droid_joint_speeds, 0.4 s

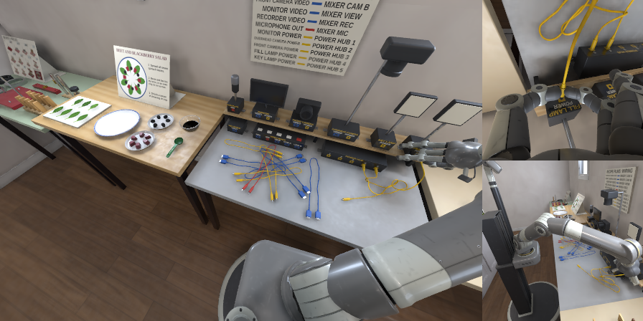R joints 57 53 21 54 -8 81 -157, 662 -454 127, 43 28 -86, 4 95 32, 4, tips 0 -14 157, 30 94 177, 0 13 162, -30 94 177. Torso joints 658. Base. Head 16 52. Camera 12 177 701, 59 17 -79, 28 -96 0

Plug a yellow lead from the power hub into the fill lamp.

[-0.06, 0.08, -0.01, -0.14, -0.04, 0.07, 0.00, 1.00, 0.000, 0.000, 0.000, 0.000, 0.000, 0.000, 0.000, 0.000, 0.000, 0.000, 0.000, 0.000, 0.000, 0.000, 0.000, 0.000, 0.00, 0.00]
